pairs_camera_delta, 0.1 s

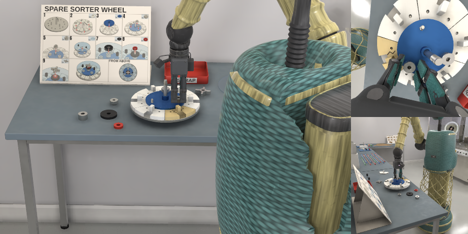R 10 -76 1996, -1 88 47, -1 -47 88, 35. Base. Camera 958, 2 -88 -47

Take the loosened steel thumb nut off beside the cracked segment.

position x=-1 y=+0 z=+0 rotation rx=-0.4 ry=+19.8 rz=+10.7 | base forward=+0 left=+0 turn_left=+0.0
